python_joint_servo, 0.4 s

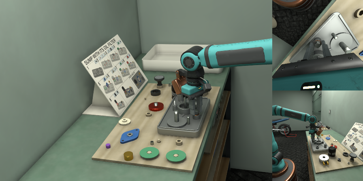R joints 22 -9 111 0 78 17, 524 -190 78, 0 0 -100, 63 78 0, 27. Camera 385 1150 788, 25 -88 -41, -97 -23 -10
arm.servo_j([0.388, -0.155, 1.938, -0.002, 1.358, 0.289])
arm.gripper.move(0.027)

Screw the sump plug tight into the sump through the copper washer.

arm.servo_j([0.391, -0.155, 1.937, 0.005, 1.361, -0.777])
arm.gripper.move(0.028)
